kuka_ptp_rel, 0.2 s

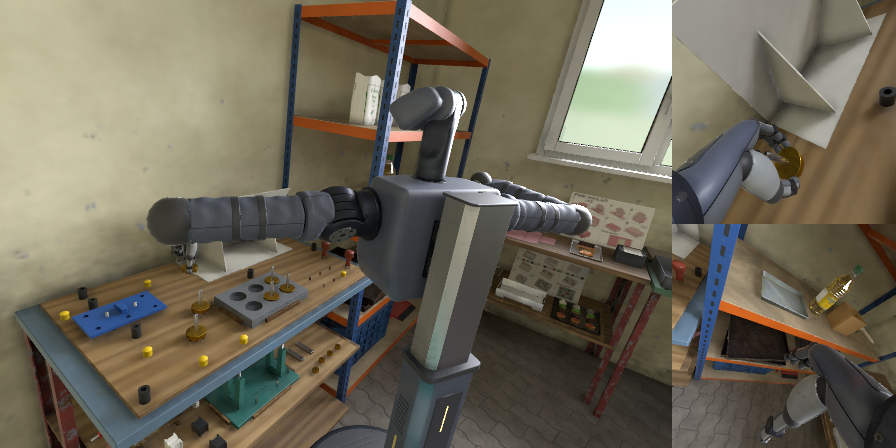R joints 101 107 -93 129 -100 63 -158, 391 -430 230, 0 0 -100, 100 5 0, 96, tips 15 -12 123, 21 106 124, 4 106 125, -13 107 122, -28 104 102. L joints 39 89 -58 97 81 -34 8, 489 509 87, 0 0 -100, -100 7 0, 43, tips 15 -18 124, 24 -76 125, 6 -76 125, -10 -43 56, -22 -42 51. Torso joints 714. Base. Camera -585 569 632, 84 -44 -33, -42 -90 12

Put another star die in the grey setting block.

R: PTP_REL {A1 -0.01, A2 -0.10, A3 -0.01, A4 -0.02, A5 -0.05, A6 0.02, A7 0.09}
L: PTP_REL {A1 -1.30, A2 5.91, A3 -1.19, A4 7.74, A5 6.68, A6 3.22, A7 -8.43}
L: GRIP(28.5)
